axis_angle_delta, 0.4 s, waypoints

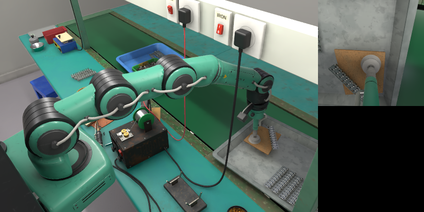R 642 -239 42, 8 -4 -100, 1 100 -4, 0. Camera -89 -502 801, 55 57 -62, 67 -74 -9

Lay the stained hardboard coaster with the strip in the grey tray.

position: 1.7 -0.6 -0.2; rotation: -0.36 -0.88 0.30 2.9
